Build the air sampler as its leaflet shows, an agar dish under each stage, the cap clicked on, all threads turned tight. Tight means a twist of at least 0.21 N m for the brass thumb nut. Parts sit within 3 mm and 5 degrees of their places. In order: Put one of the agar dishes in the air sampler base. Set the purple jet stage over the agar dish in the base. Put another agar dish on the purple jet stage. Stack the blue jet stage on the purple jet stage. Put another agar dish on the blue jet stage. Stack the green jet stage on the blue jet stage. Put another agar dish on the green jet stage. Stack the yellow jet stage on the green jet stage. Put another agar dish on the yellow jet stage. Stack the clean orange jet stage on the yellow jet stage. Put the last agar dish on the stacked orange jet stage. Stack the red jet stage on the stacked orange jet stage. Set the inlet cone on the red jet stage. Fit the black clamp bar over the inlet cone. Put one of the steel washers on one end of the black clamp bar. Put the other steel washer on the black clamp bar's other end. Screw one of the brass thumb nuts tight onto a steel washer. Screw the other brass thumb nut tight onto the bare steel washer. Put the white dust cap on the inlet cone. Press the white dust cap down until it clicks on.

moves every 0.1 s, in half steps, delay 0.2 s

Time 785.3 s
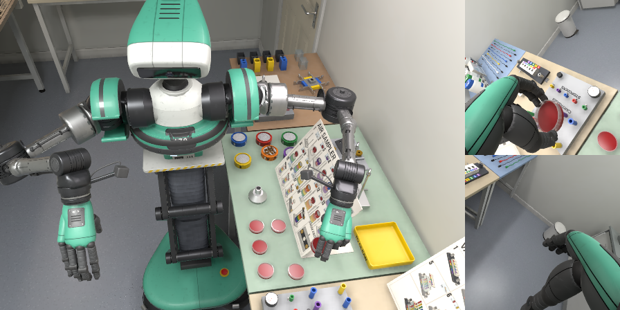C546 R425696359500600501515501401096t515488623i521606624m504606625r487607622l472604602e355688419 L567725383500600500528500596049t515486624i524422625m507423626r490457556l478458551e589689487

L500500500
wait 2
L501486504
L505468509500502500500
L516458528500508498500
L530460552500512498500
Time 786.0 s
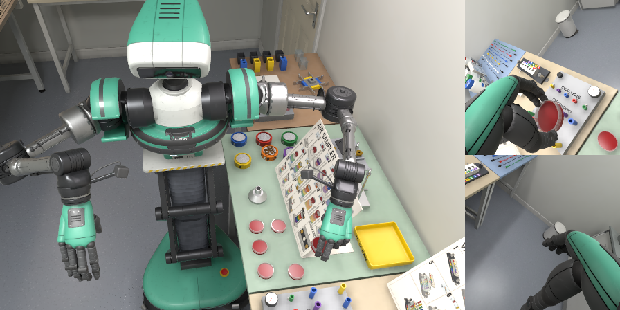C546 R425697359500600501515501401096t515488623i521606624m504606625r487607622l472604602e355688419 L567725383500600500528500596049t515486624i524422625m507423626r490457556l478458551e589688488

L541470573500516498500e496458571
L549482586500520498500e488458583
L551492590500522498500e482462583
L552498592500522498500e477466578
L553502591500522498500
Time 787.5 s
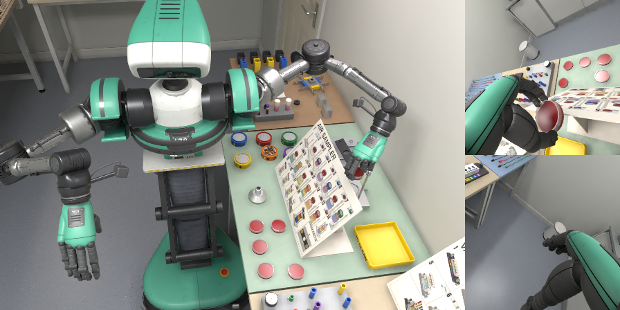C546 R425696359500600501515501401096t515488623i521606624m504606625r487607622l472604602e355688419 L602718445506600493571500570049t515486624i524422625m507423626r490457556l478458551e573673532

L551524590498522498500
L551530588498522498500
L550538584500520498500
L545548574500518498500
L535554560500514498500
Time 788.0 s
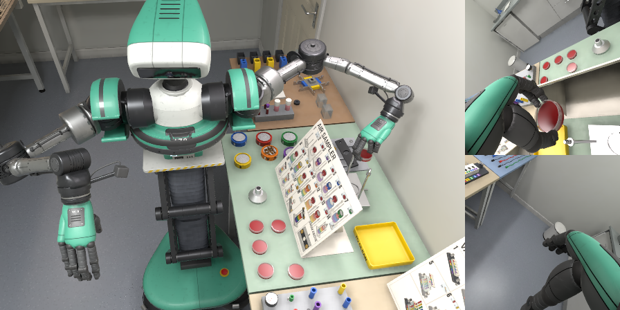C546 R425696359500600501515501401096t515488623i521606624m504606625r487607622l472604602e355688419 L617724471506599488585501553048t516486624i523422625m506423625r490457556l478458551e571675535

L524552539502510498500
L511546521502506498500t500486498
L503530508
L500512502
hold
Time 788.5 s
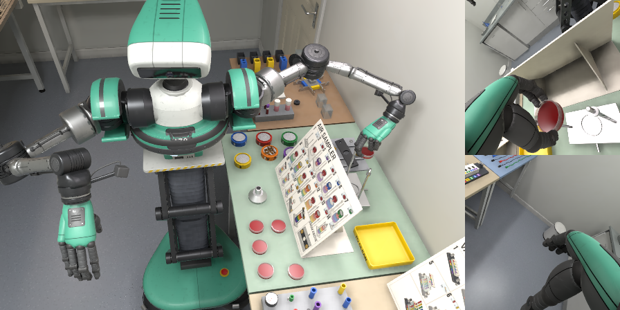C546 R425696359500600501515501401096t515488623i521606624m504606625r487607622l472604602e355688419 L625738485506599487590500543048t516486624i523422625m506423625r490457556l478458551e573679533

hold
hold
L500502498t499486498
L497520496
L495542497
L495566497
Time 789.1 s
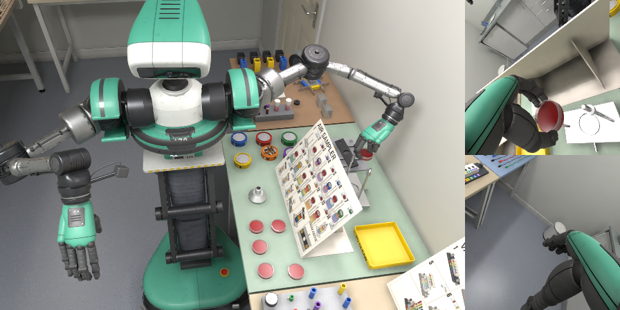C546 R425696359500600501515501401096t515488623i521606624m504606625r487607622l472604602e355688419 L625739485506599487590500543048t516486624i523422625m506423625r490457556l478458551e573679533

L498586498
L498598500
L498602500
L500594500
L500584500
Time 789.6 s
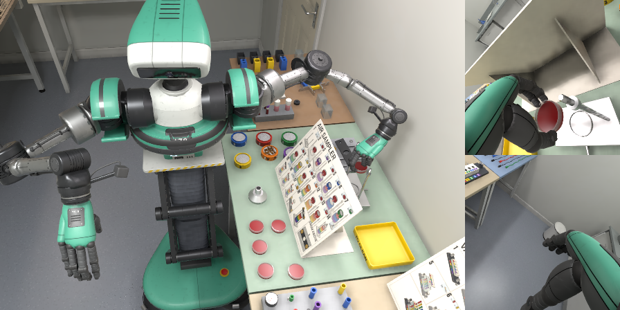C546 R425696359500600501515501401096t515488623i521606624m504606625r487607622l472604602e355688419 L624759484506599487590500543048t515486624i523422625m506423625r490457556l478458551e576684531

L500566500
L500546500
L500522502
hold
hold
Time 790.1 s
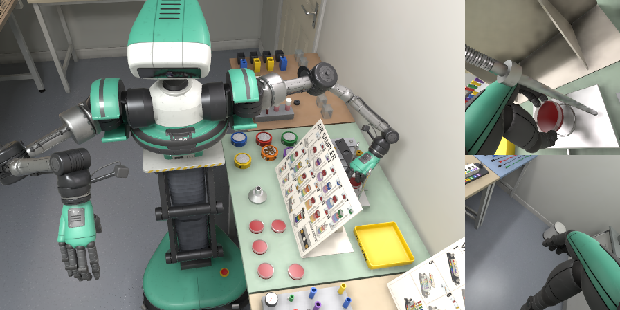C546 R425696359500600501515501401096t515488623i521606624m504606625r487607622l472604602e355688419 L624780484506599488590500543048t515486624i523422625m506423625r490457556l478458551e580691524

hold
L498516500
L500532500
L500532500
L500520500
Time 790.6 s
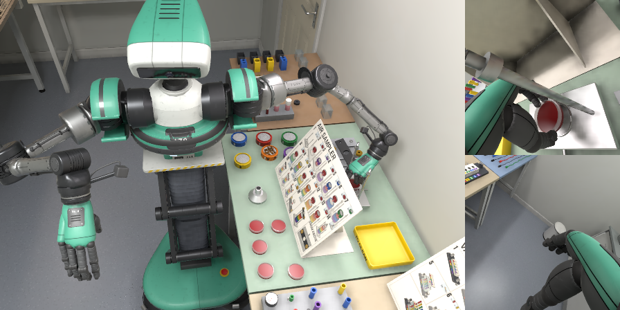C546 R425696359500600501515501401096t515488623i521606624m504606625r487607622l472604602e355688419 L624783485506599488590500543048t515486624i523422625m506423625r490457556l478458551e580691523

L500514500
L500510500e500514498
hold
hold
L500500500
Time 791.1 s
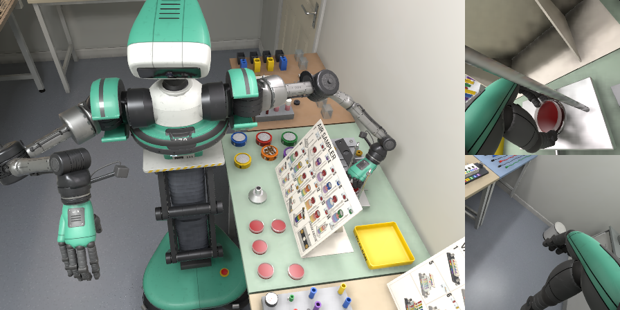C546 R425696359500600501515501401096t515488623i521606624m504606625r487607622l472604602e355688419 L624788484506599487590500543048t515486624i523422625m506423625r490457556l478458551e581694520

hold
Lt501490499i499505499m501505499
Lt500497500i500502500m500502500
L500498500t500501500i500499500m500499500
L500496500t500501500i500499500
L498492500t500501500i500498500m500498500
L498476500t500502500i500497500m500498500
L500454500t500505500i500494500m500494500r500501501l500501501
L500430500m500494500r500501502l500501504
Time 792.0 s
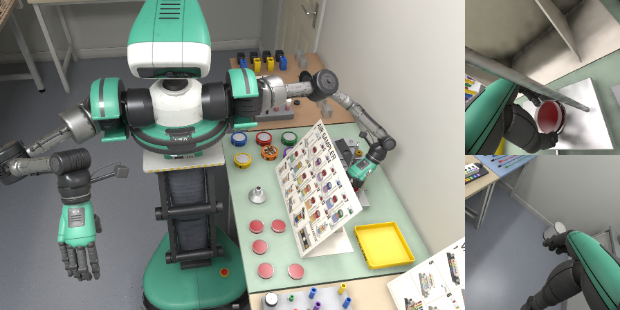C546 R425696359500600501515501401096t515488623i521606624m504606625r487607622l472604602e355688419 L624787484506599487590500543052t515488624i523420625m506421625r490457556l478458551e581695521

L500412500t500503500r500502506l500501503
L500400500r500501504l501501505
L500392500r500503504l501501504
L500390500r500502503l501501504
L500392500r500501503
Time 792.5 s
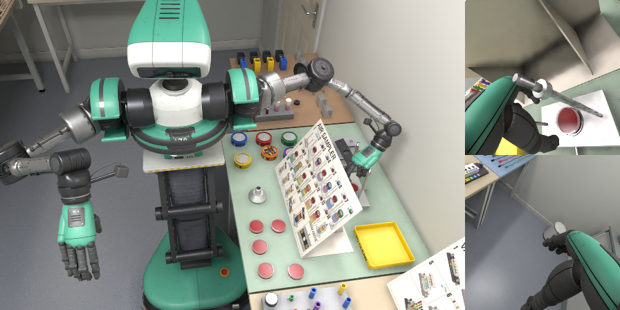C546 R425696359500600501515501401096t515488623i521606624m504606625r487607622l472604602e355688419 L624768484506599487590499543063t515492624i523414625m506415625r490459561l478460555e577688529

L500400498
L500412500r500499501l500500501
L500430500r500499501
L500450500r500499501
L500474498r500499501
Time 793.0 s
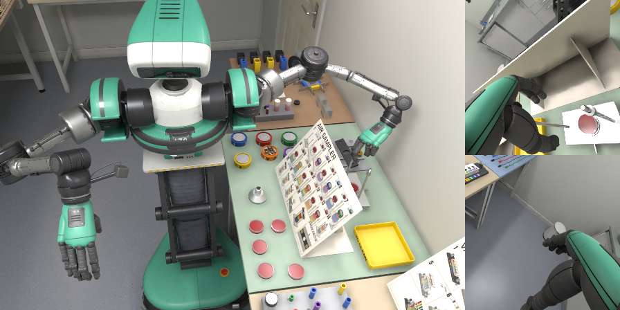C546 R425696359500600501515501401096t515488623i521606624m504606625r487607622l472604602e355688419 L624740484507599487590499543063t515493624i523414625m506415625r490461564l479461559e573681534

hold
L500500500
hold
B500500501
B499499508
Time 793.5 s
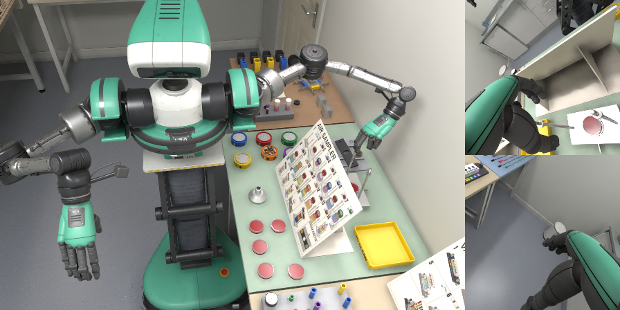C546 R425696359500600501515501401096t515488623i521606624m504606625r487607622l472604602e355688419 L624733484506599487590500543063t515493624i523414625m506415625r490460566l479461560e573680535

B497498522
B495497538
B493495552
B491494561
B490493567
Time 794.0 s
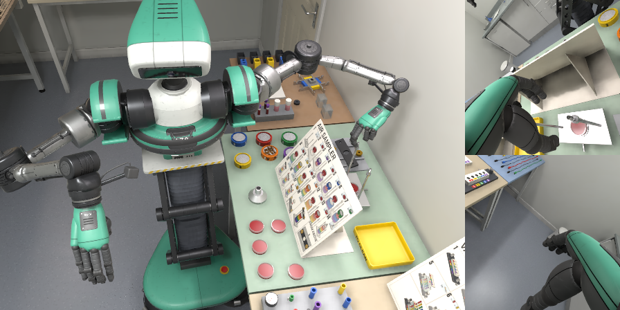C546 R434697358500600501523501403096t515488623i521606624m504606625r487607622l472604602e359688414 L622733499507599488587500550063t515493624i523414625m506415625r490459566l479461560e568680542

B490493570
B490493569
B491494562
B493495553
B495496540
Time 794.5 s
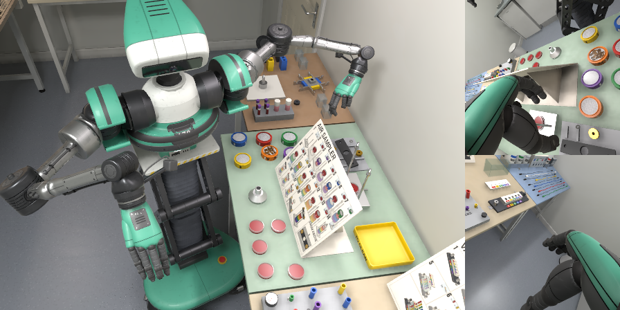C546 R462696360499600501547501411096t515488623i521606624m504606625r487607622l472604602e375688395 L609733544510599490571500570063t515493624i523414625m506415625r490459566l479461560e546680572

B496497525
B498499510
hold
hold
hold
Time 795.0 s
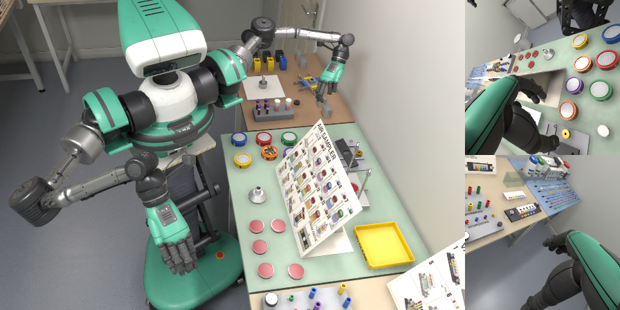C546 R473696363499600501556501417096t515488623i521606624m504606625r487607622l472604602e384688387 L599733561511599491564500577063t515493624i523414625m506415625r490459566l479461560e532680584

hold
hold
L493482495500502500500t500503500i500497500m500496500
L486468488500506500500t500508500i500491500m500491500
L467474470500514498500t500510500i500490500m500490500
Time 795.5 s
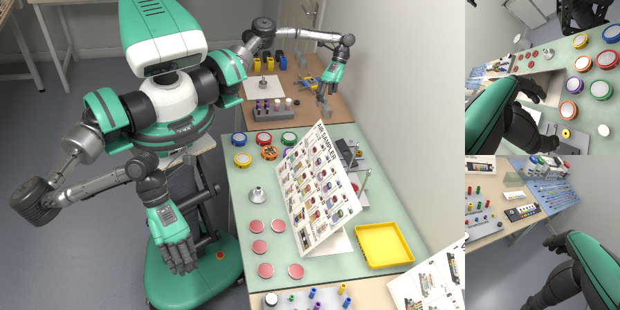C546 R473696363499600501555501417096t515488623i521606624m504606625r487607622l472604602e384688387 L600733561511599491564500577064t515493624i523414625m506414625r490459566l479461560e532680584

L447492453498520498500i500493500m500493500
L435512443498526500500
L431528439498528500500
L435544441496526499500
L442558446496524501500
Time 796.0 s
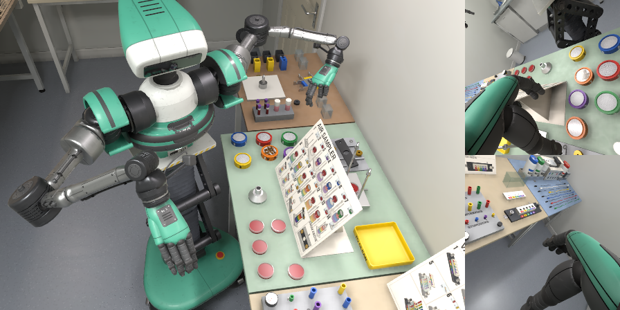C546 R473696363499600501555501417096t515488623i521606624m504606625r487607622l472604602e384688387 L588731549510599489576499565085t515503624i524403625m506404625r490459566l479461560e526679587

L449570455498520500500
L458580464498516500500
L468588472498514500500
L475592477498510500500
L481594482498508500500
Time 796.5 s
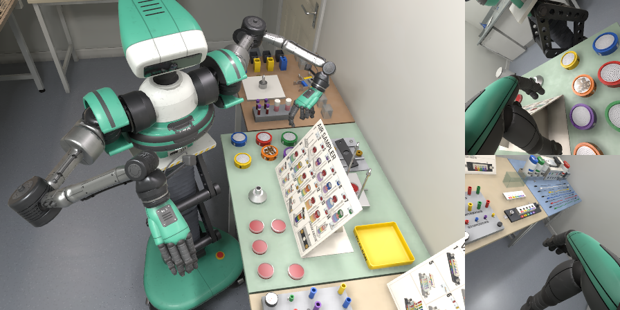C546 R473696363499600501555501417096t515488623i521606624m504606625r487607622l472604602e384688387 L574749537508599486587500549085t515503624i524403625m506403625r490459566l479461560e522681588

L486594488
L491586495500502498500
L494574499500502498500
L498558498
L498542498
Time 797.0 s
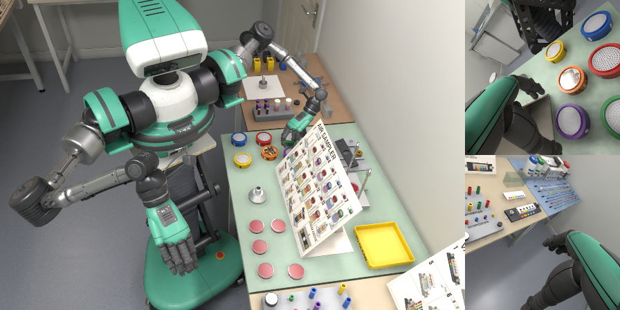C546 R473696363499600501555501417096t515488623i521606624m504606625r487607622l472604602e384688387 L570774533508599485590500544085t515503624i524403625m506403625r490459566l479461560e529685586

L500522500
hold
hold
hold
hold
L500516502
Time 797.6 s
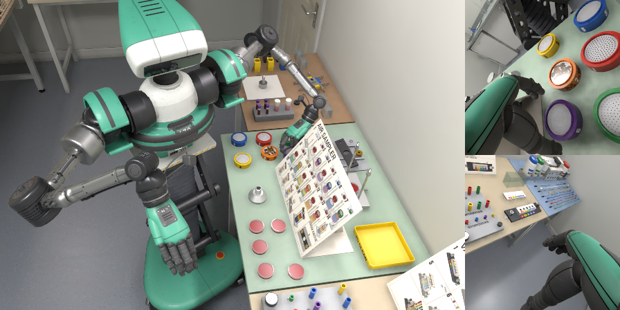C546 R473696363499600501555501417096t515488623i521606624m504606625r487607622l472604602e384688387 L570782533508598485590500544085t515503624i524403625m506403625r490459566l479461560e533687584

L503536504
L503544504e519518489
L502542502e519518489
Re502504500 L500532500e513514492
L500518500
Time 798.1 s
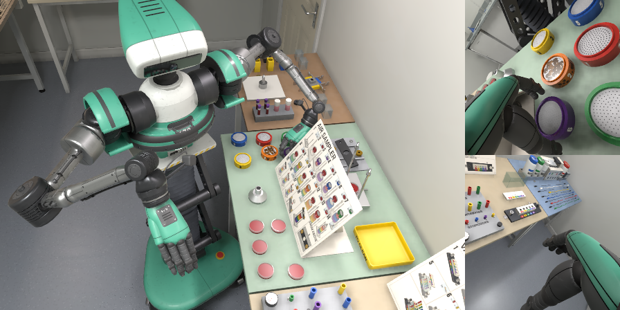C546 R473696363499600501555501417096t515488623i521606624m504606625r487607622l472604602e384688387 L570788533508598485590500544085t515503624i524403625m506403625r490459566l479461560e536689582

L498508500
hold
L500500500
hold
Lt500497500i500503500m500502500
Lt500495500i500505500m500505500
Lt500495500
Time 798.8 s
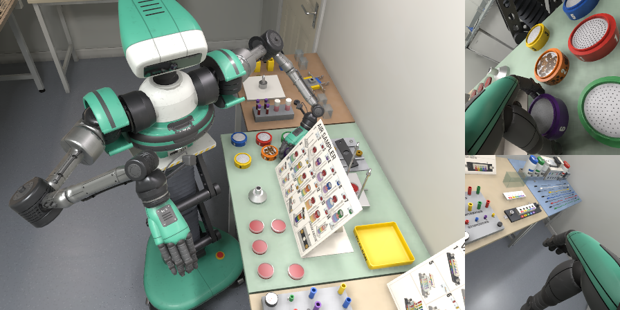C546 R473696363499600501556501417096t515488623i521606624m504606625r487607622l472604602e385688387 L571793533508598485590500544085t515503624i524403625m506403625r490459566l479461560e538691581

Lt500495500i500505500m500505500
Lt500495500i500505500m500505500
Lt500495500i500505500m500505500
Lt500499500i501500500m500505500
Lt500497500i500501500m500501500
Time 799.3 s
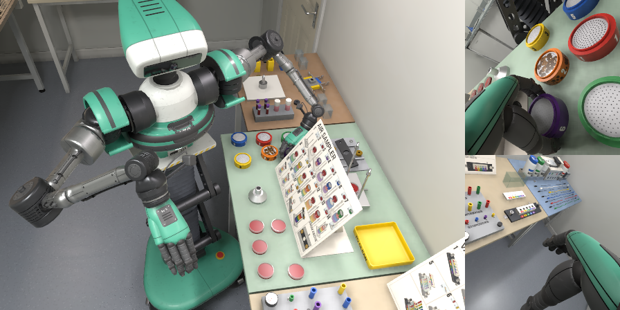C546 R473696363499600501555501417096t515488623i521606624m504606625r487607622l472604602e385688387 L571793533508598484590500544072t515497624i523410625m506410625r490459566l479461560e538691581

Lt500491500i500504500m500503499r500500499l500500498
Lt501485500i499506500m500505499r500500497
L500496500i499507500m500506499l501500497
L500478500t501485500i499508500m500507499r500500497
L500454500r500500497l501499497
L500430498i500508500
L498414498r499500497l500500498
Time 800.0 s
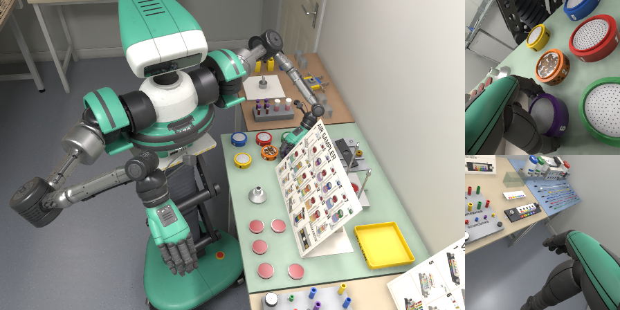C546 R473696363499600501555501417096t515488623i521606624m504606625r487607622l472604602e385688387 L571791533508598484590500544068t515495624i524412625m506412625r491460563l479461557e537690581

L500402500l500500498
L500396500r500499497l500500498
L500394500
L500394500r500499498l500499498e469486510
L502394498e477490507
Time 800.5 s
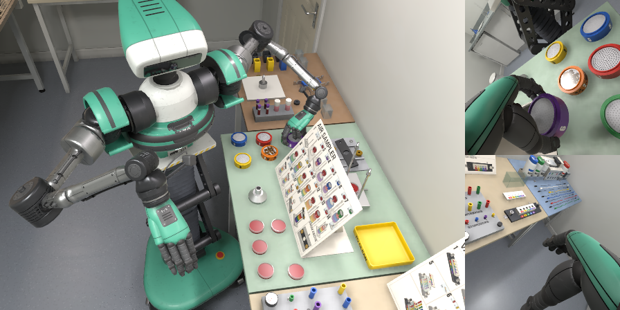C546 R473696363499600501555501417096t515488623i521606624m504606625r487607622l472604602e385688387 L571768533509598485590499544068t515495624i524412625m506412625r490459558l479460553e527684587

L502392498e482490505
L500392500r500499499l500499499
L500396500
L500402498
L502414498
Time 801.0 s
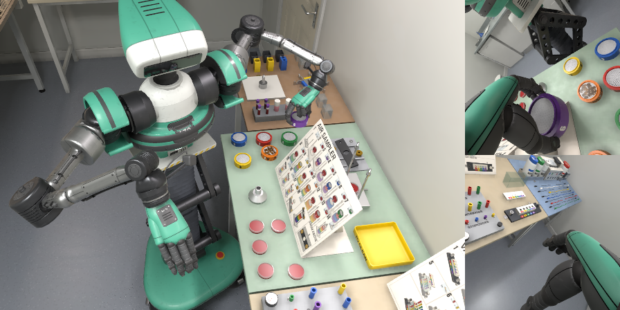C546 R473697363499600501555501417096t515488623i521606624m504606625r487607622l472604602e385688387 L570739534509598485590499544068t515495624i524412625m506412625r490458556l478459551e520680589

L502434500
L500452500
L500474500
hold
hold
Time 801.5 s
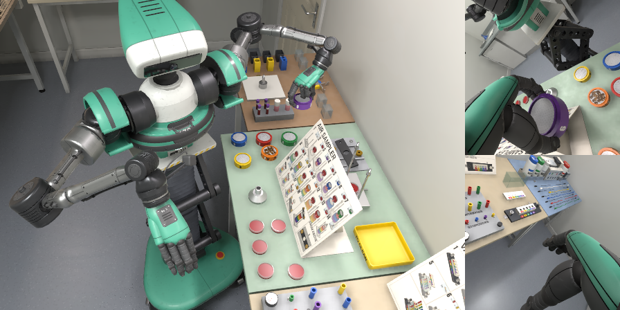C546 R473696363499600501555501417096t515488623i521606624m504606625r487607622l472604602e385688387 L570718533508598484590499544068t515495624i524412625m506412625r490458556l478458551e520677589

hold
B501500496
B503501485
B505502470
B507504455
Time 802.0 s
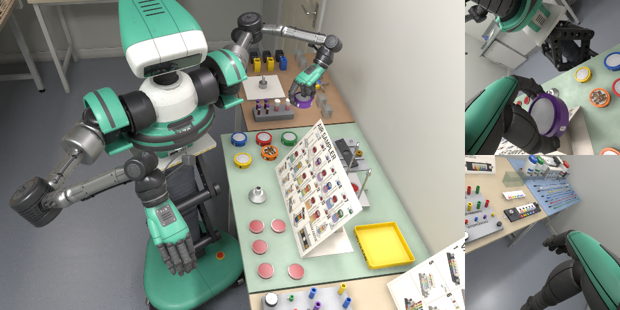C546 R472696362499600501555501416096t515488623i521606624m504606625r487607622l472604602e384688387 L571717532508598484590500543068t515495624i524412625m506412625r490458556l478458551e520677588

B509504443
B511505435
B512505430
B512505430
B511504434
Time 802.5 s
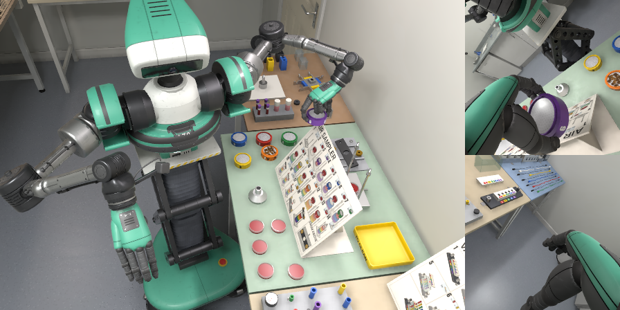C546 R451696358500600501537501407096t515488623i521606624m504606625r487607622l472604602e371688398 L581717505505598483597500525068t515495624i524412625m506412625r490458556l478458551e540677572

B509504442
B507503453
B505502467
B503501482
hold
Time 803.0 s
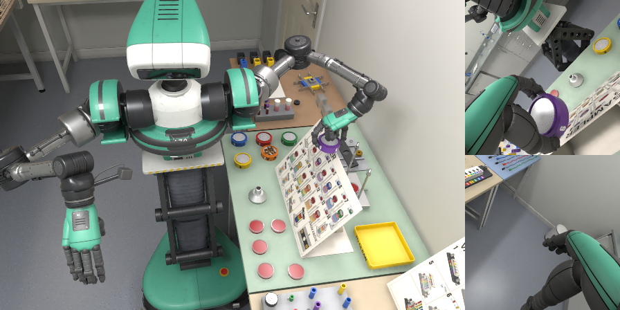C546 R426697358500600501516501401096t515488623i521606624m504606625r487607622l472604602e357688416 L585717473501598483600500503068t515495624i524412625m506412625r490458556l478458551e561677546

hold
hold
hold
hold
L502496500t500486500m500507500r499499500
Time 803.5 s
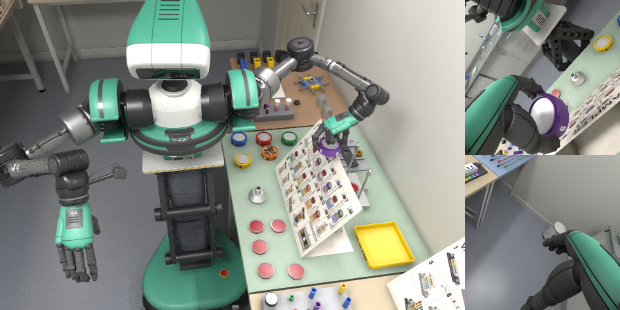C546 R424696358500600501515501401096t515488623i521606624m504606625r487607622l472604602e355688418 L585717471501598482600500501068t515495624i524412625m506412625r490458556l478458551e563677542

L510482503500496500500
L523470509500492500500
L549476517500486500500
L574488526500480500500
L589506530500476500500
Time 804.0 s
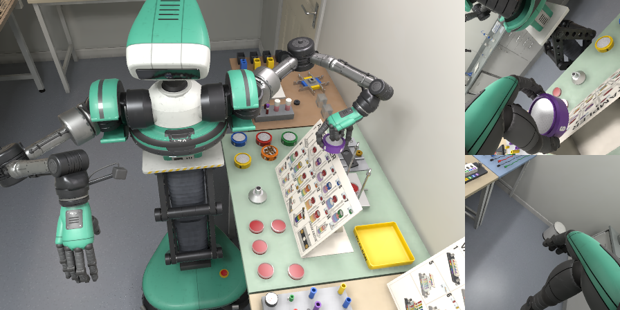C546 R424696358500600501515501401096t515488623i521606624m504606625r487607622l472604602e355688418 L589713472501598482600500506068t515495624i524412625m506412626r490457556l478458551e564676542

L593520531502474500500
L591538531502474500500
L583556529502476498500
L566574523500480498500
L551586519500484498500
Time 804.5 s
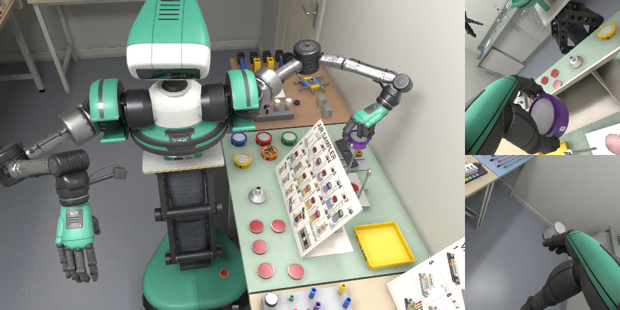C546 R424696358500600501515501401096t515488623i521606624m504606625r487607622l472604602e355688418 L613719480504598483596501528068t515495624i524412625m506412626r490457556l478458551e568677538

L536596513502490498500
L523602509502494498500
L513604504500496498500
L505602503
L500602502
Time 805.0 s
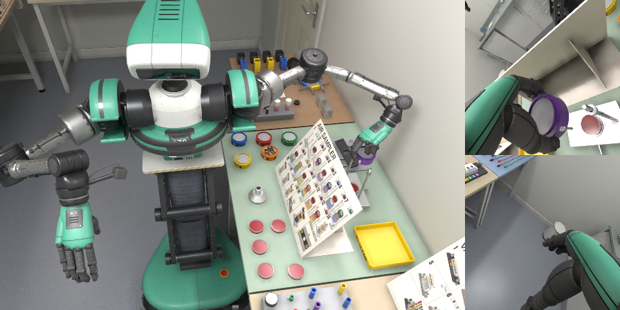C546 R424696358500600501515501401096t515488623i521606624m504606625r487607622l472604602e355688418 L624744484506599484592500539068t515495624i524412625m506412626r490457556l478458551e572682533

L500600500
L500592500
L498582500
L498564500
L500544502
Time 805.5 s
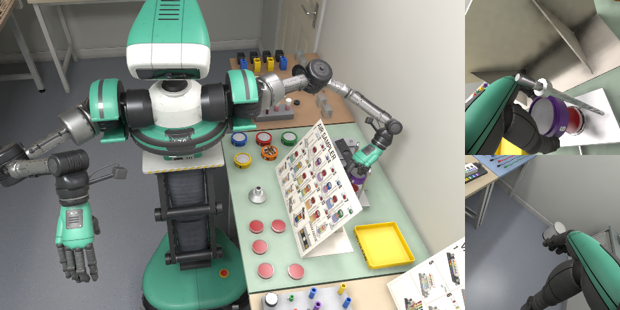C546 R424696358500600501515501401096t515488623i521606624m504606625r487607622l472604602e355688418 L624769484506598484592500539068t515495624i524412625m506412626r490457556l478458551e576690528

L500520502
L498504500
hold
L500498500
L500502500
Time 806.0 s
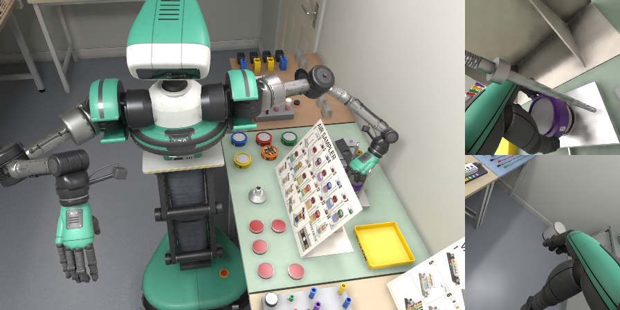C546 R424696358500600501515501401096t515488623i521606624m504606625r487607622l472604602e355688418 L624779484507598484592500539068t515495624i524412625m506412626r490457556l478458551e578693525

L500514500
L500528500
L500534502
L500530502
L500522500
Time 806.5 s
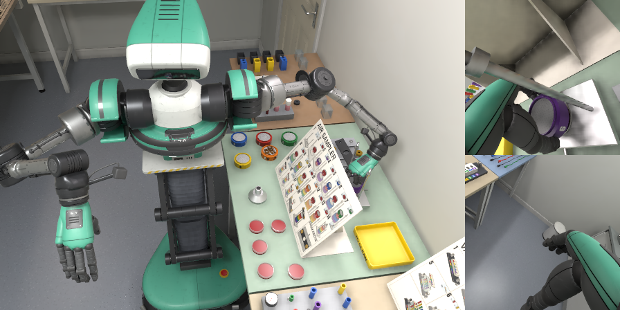C546 R424696358500600501515501401096t515488623i521606624m504606625r487607622l472604602e355688418 L624784485507598484592500539068t515495624i524412625m506412626r490457556l478458551e578695523

L500514500e499516496
hold
hold
hold
hold
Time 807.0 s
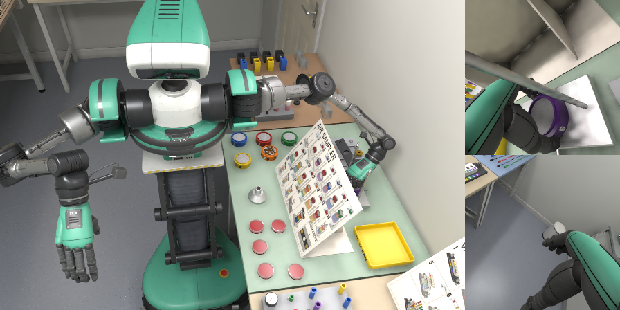C546 R424696358500600501515501401096t515488623i521606624m504606625r487607622l472604602e355688418 L624788485507598484592500539068t515495624i524412625m506412626r490457556l478458551e579698521

Lt501493500i499504500m500503500
L500500500t500501500i500500501m500501500
L500498500i500499500m500499500
L500494500t500501500i500498500m500498500
L500476500t500502500i500498499m500498500
L500454498t500502500i500497500m500497500
L498430500t500505500i500495500m500494500r500501504l500501503
L498412500m500495500
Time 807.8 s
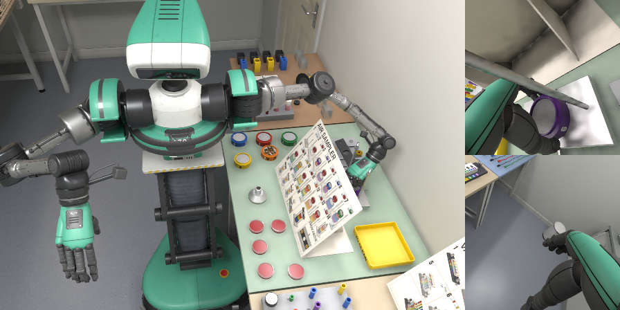C546 R424696358500600501515501401096t515488623i521606624m504606625r487607622l472604602e355688418 L625786485507598484592500539073t514497624i524410625m506410626r490457556l478458551e578697522

L500398500t501502500r500502506l501502506
L500392498r500500504l501501503
L500392498r500499503
L498392498r500500502l500500502
L493392493r500500502
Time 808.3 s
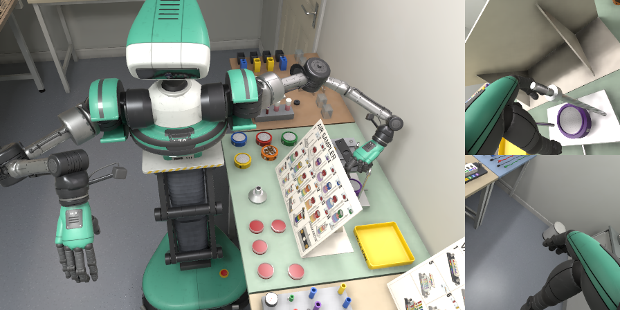C546 R424696358500600501515501401096t515488623i521606624m504606625r487607622l472604602e355688418 L624762485507598484592500539082t515502624i524405625m507405626r490459562l478460556e574689531

L486394486500502502500
L476398475500504502500r500501501l501500502
L465404465500506502500
L451418452500508502500r500501501
L439434442500510502500
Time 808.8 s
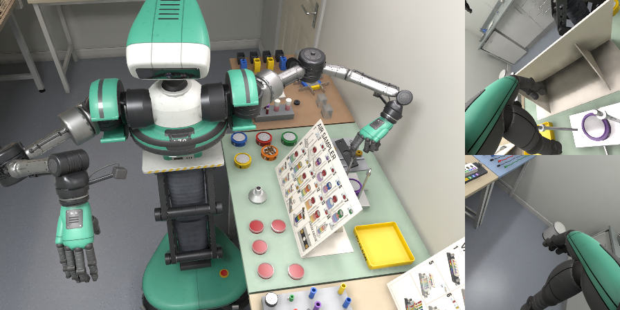C546 R424696358500600501515501401096t515488623i521606624m504606625r487607622l472604602e355688418 L621733482507598484593500538082t515502624i524405625m507405626r490459565l478461558e571682535

L430452433500510502500
L425470428500512502500
L423484426500512502500
L422496424500512502500
L420502425500512502500
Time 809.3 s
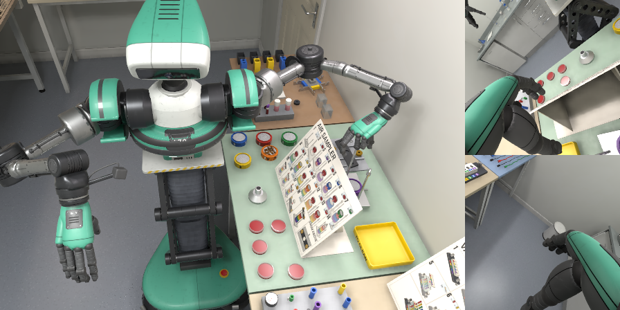C546 R424696358500600501515501401096t515488623i521606624m504606625r487607622l472604602e355688418 L605717466505599484596500529082t515502624i524405625m507405626r490460566l479461560e571680535

L420506425500512502500
L420510425498512500500
L420512425498512500500
L423516426500512502500
L423522426500512502500
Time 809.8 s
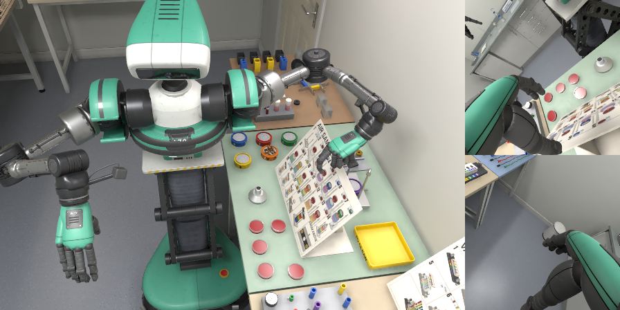C546 R424696358500600501515501401096t515488623i521606624m504606625r487607622l472604602e355688418 L584718445503599485598499518082t515502624i524405625m507405626r490460566l479461560e576680528

L423528426498512500500
L425532428498512500500
L427540430500510502500
L430546431500510502500
L432554435498510500500
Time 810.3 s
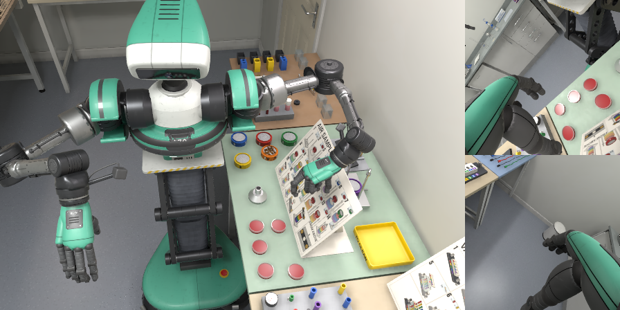C546 R424696358500600501515501401096t515488623i521606624m504606625r487607622l472604602e355688418 L565723427502599485600499508082t515502624i524405625m507405626r490460566l479461560e584681512

L437564438498510500500
L441572444498510500500
L449580451500508500500
L456590458500506500500
L462596463498506500500
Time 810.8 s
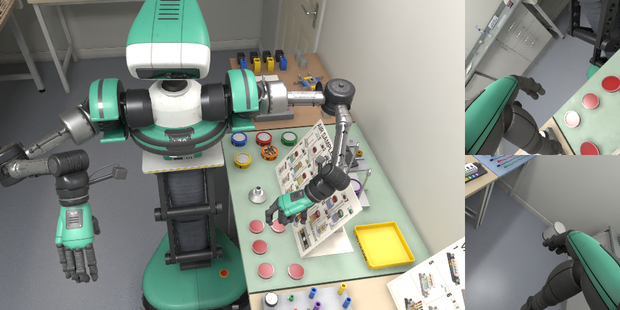C546 R424696358500600501515501401096t515488623i521606624m504606625r487607622l472604602e355688418 L546737409500599486600500498082t515502624i524405625m507405626r490460566l479461560e588686490

L471602470
L479604479498504500500
L488600486
L493590493e490524469
L497570496
